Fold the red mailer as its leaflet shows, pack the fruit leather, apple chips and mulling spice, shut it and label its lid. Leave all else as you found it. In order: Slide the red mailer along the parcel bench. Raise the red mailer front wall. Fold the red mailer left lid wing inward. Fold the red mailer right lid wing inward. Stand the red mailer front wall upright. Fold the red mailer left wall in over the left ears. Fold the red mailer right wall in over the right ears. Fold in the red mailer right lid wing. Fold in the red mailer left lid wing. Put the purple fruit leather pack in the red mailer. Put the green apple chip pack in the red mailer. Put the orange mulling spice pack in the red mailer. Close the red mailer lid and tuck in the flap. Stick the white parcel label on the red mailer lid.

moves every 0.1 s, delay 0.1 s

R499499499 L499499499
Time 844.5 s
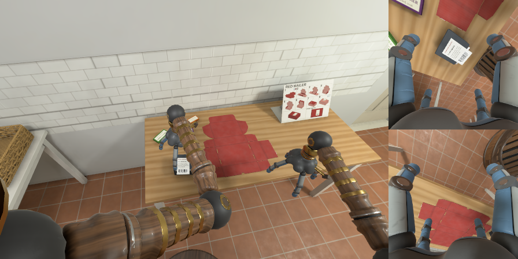C549 R628711360500600500402500517195t500390679i609500679m500609679r391500679e635645256 L481704392500600500599500483196t500610679i610500679m500390679r390500679e515640294

Lt500491504i495500502m500505502r505500502
Lt500455512i483498507m500517507r517499507
Lt500417508i445496512m499555512r555498512
Lt500390488i433495509m499567510r567497510
Lt500406472i435496503m499565503r565497503
Li462498498m500537499r537498499
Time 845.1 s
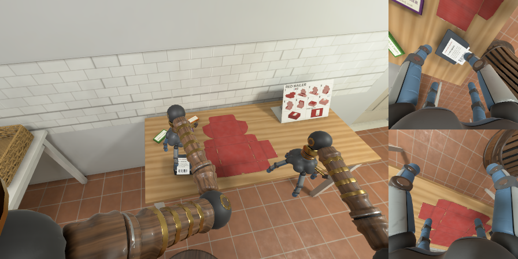C549 R628711360500600500402500517195t500390679i609500679m500609679r391500679e635645256 L481704392500600500599500483081t500532689i568496691m499432691r432498691e515640294

Lt500478486i493500500m500511499r511499499
Lt500494495i500501499m500500499r500500499
Lt500503502i496502491m500504490r504501490
Lt500509506i492504469m501507469r507503469
Lt500516511i499504449m501501449r500503449
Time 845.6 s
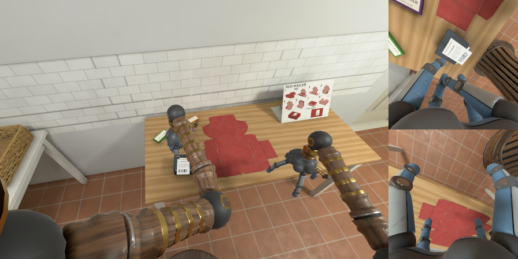C549 R628711360500600500402500517195t500390679i609500679m500609679r391500679e635645256 L481704392500600500599500483000t500476663i536495690m499465690r465496690e515640294

Lt500521513i506503456m501496455r493503454
Lt500523515i510502472m501504465r490501472
Lt500512506i505501489m500497486r495500490
Lt500504502i504500496m500497494r497500497
Li502500498
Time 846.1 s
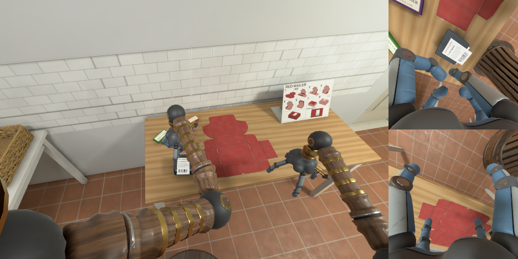C549 R628711360500600500402500517195t500390679i609500679m500609679r391500679e635645256 L481704392500600500599500483011t500498677i533500634m500468635r467500634e515640294

Rt500509504i495500502m500495502r505500502
Rt500544512i477502509m500477509r523501509
Rt500583508i450504512m499450512r550502512
Rt500610488i439505510m499439510r561503510
Rt500594472i442504503m499444503r556503503
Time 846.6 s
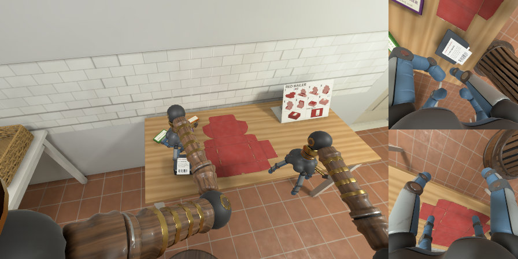C549 R628711360500600500402500517140t500431691i591502687m500591687r409501687e635645256 L481704392500600500599500483015t500500678i534500632m500466632r466500633e515640294

Ri465502499m500465499r535502499
Rt500522486i489501499m500490500r510501499
Rt500507495i499500499m500497499r503500499
Rt500495504i495498490m500493490r507499490
Rt500490507i490496469m501487468r513497469
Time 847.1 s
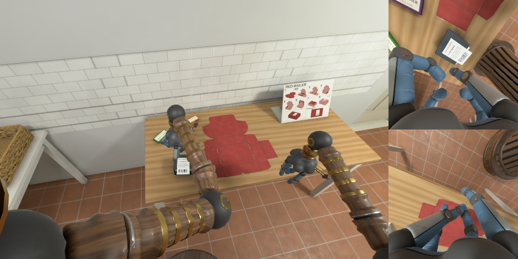C549 R628711360500600500402500517000t500524664i538506690m499540691r461504690e635645256 L481704392500600500599500483015t500500678i534500632m500466632r466500633e515640294

Rt500482512i497495448m501496449r505497449
Rt500480512i505496453m501503455r495497455
Ri509498472m501496464r489499472
Rt500490505i506499494m500503485r495500489
Rt500497502i503500497m500504494r496500496
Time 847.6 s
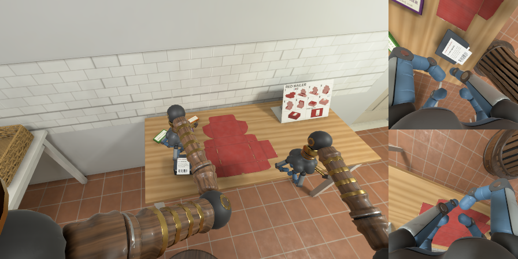C549 R628711360500600500402500517004t500506676i530500638m500530641r471500639e635645256 L481704392500600500599500483015t500500678i534500632m500466632r466500633e515640294

Rr498500498
hold
L498499500
Rt500499500 L498498503501501499500
L498496505502501499500
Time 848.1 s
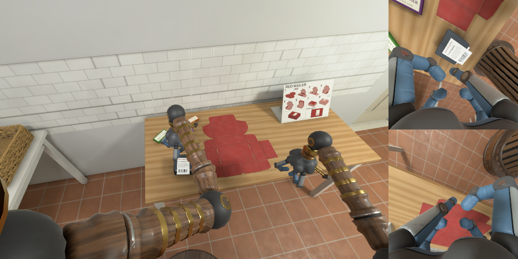C549 R628711360500600500402500517014t500500679i534500632m500534632r466500632e635645256 L481704393500600500599500483015t500500678i534500632m500466632r466500633e515640294

Rt500500499 L498495507502501499500
L498494509502502499500e495500507
L497493511503502499500e494502507
L496492513504502499500e495501508
Rt500500501 L497490515504503499500e494500510
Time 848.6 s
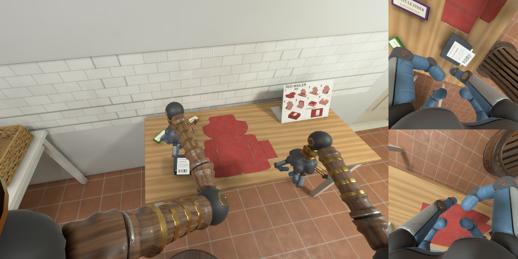C549 R628711360500600500402500517014t500500678i534500632m500534632r466500632e635645256 L481701398501600504598499480015t500500678i534500632m500466632r466500633e513640297

L497488517505504498500e493499511
L495488519506504498500e492499512
L495487520506504498500e491500513
L495485521506505499500e490500514
Rt500499500 L494484522506505499500e490500514
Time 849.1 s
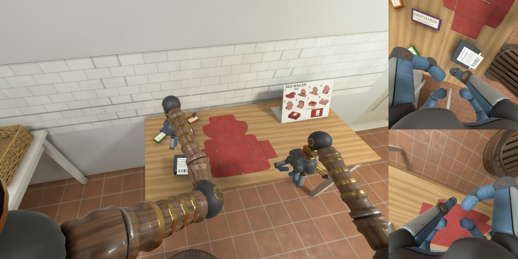C549 R628711360500600500402500517015t500500679i534500632m500534632r466500632e635645256 L480696407504599511596499474015t500500678i534500632m500466632r466500633e510640302

L493483524507506498500e489500514
L493482524508506498500e487501514
L493481524508506499500e486501514
L492481525508507499500e486500515
Rt500501500 L491480525508508499500e485500516
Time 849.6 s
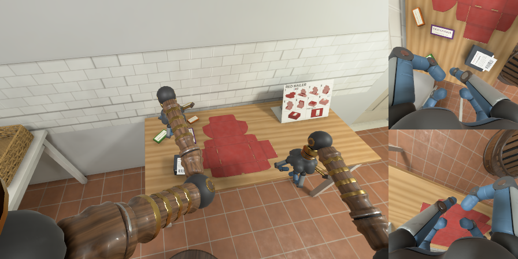C549 R628711360500600500402500517015t500499679i534500632m500534632r466500632e635645256 L477685422509597524593501462015t500500678i534500632m500466632r466500633e503641309

L491479525508508500500e483501515
L492478524509508500500e482501514
L491478523509509500500e482501514
Rt500499500 L490479523509509500500e480501514
L490479522509509501500e479501514
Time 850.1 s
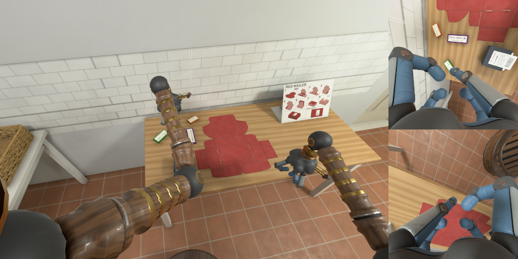C549 R628711360500600500402500517015t500500679i534500632m500534632r466500632e635645255 L473674437513592536585508449015t500500678i534500632m500466632r466500633e494641317

Rt500500499 L491479521509510501500e478501514
L491480520508510501500e477502514
L490481518508510502500e476501513
L490483517508511502500e476501511
Rt500500501 L491484515508511502500e475502511
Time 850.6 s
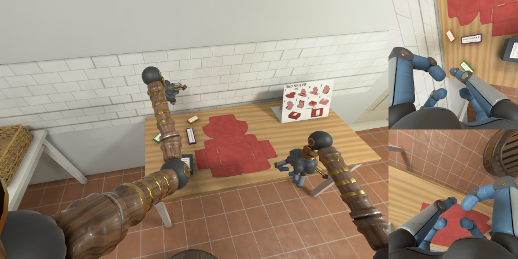C549 R628711360500600500402500517015t500500678i534500632m500534632r466500632e636645255 L469663449517587545575518437015t500500678i534500632m500466632r466500633e482642324

L491486513507511502500e474502510
L491488512507512503500e473502509
L491490511507512503500e473502508
Rt500499500 L491493508506512503500e473502507
L491495506506512503500e473501505
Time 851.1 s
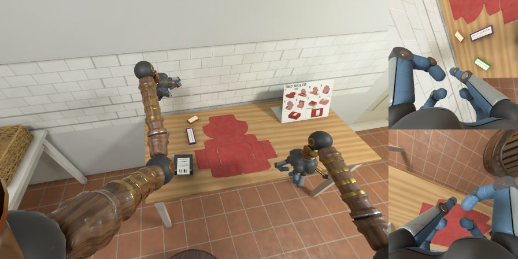C549 R628711360500600500402500517015t500500679i534500632m500534632r466500632e636645255 L465655458523582552556533424015t500500678i534500632m500466632r466500633e468643329

Rt500500499 L492498504505512502500e472502504
L492500503504512502500e472502504
L491501502504512503500e473502503
L492502500504513503500e473501502
L493503499504513502500e473500501
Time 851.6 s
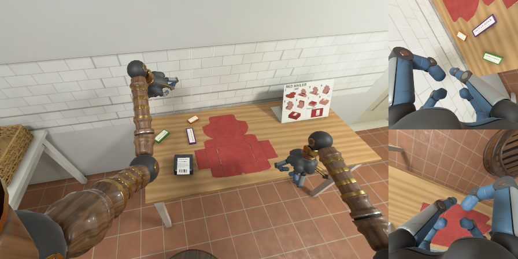C549 R628711360500600500402500517015t500500678i534500632m500534632r466500632e636645255 L461654461530579553535542417015t500500678i534500632m500466632r466500633e453645330

Rt500500501 L493502498504513502500e473499501
L493499498505513502500e473498502
L493496499505514501500e473497503
L493492499506514501500e473495504
L493489499507515502500e473493504
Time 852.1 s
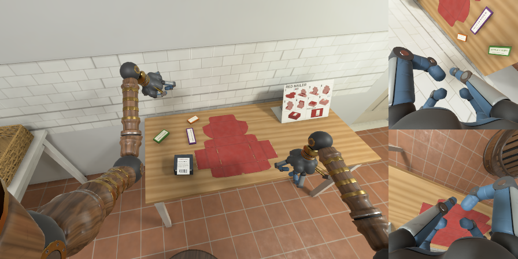C549 R628711360500600500402500517015t500500679i534500632m500534632r466500632e636645255 L459655461539577551511551415015t500500678i534500632m500466632r466500633e438645330

L492486499507515502500e472491505
L491484498507515502500e472489505
L490483497508515502500e472488505
L490483497508515502500e472488504
Rt500499500 L489485496508514502500e471488504
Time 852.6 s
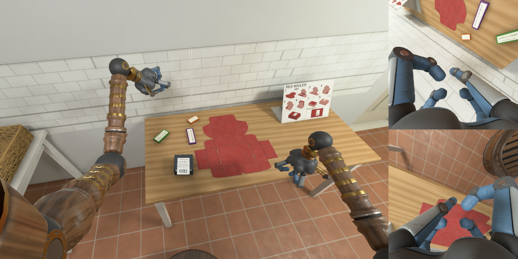C549 R628711360500600500402500517015t500500679i534500632m500534632r466500632e636645255 L455648460549572548485562423015t500500678i534500632m500466632r466500633e423642331

L487486494507514502500e471488502
L486488492507513502500e472488501
L486489491506513502500e473487500
L486492490506513502500e474487499
Rt500501500 L485494489505512502500e474488497
